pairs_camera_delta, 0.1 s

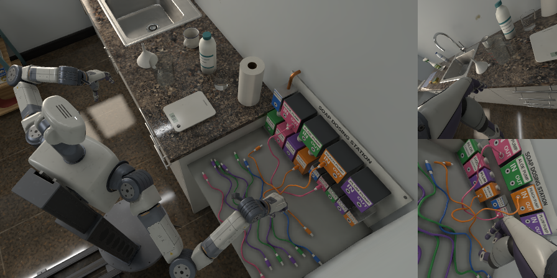R 272 290 1252, 35 62 70, 66 -69 29, 15, tips 15 25 124, 15 68 125, 7 43 74, -10 40 66, -22 39 59. L -481 -225 1425, 4 50 87, -47 78 -42, 96, tips 15 12 123, 21 -106 124, 4 -106 125, -13 -107 122, -28 -104 102. Base. Camera 1375, -4 -50 -87

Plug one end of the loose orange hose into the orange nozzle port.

R: position x=+57 y=+32 z=-3 rotation rx=-7.6 ry=+5.4 rz=-2.6 grip=-1 thumb thumb_x=+0 thumb_y=+1 thumb_z=+0 index index_x=+0 index_y=+0 index_z=+0 middle middle_x=+0 middle_y=+0 middle_z=+0 ring ring_x=+0 ring_y=-1 ring_z=-1 little little_x=+0 little_y=+0 little_z=-1 | L: position x=+0 y=+0 z=+0 | base forward=+0 left=+0 turn_left=+0.0
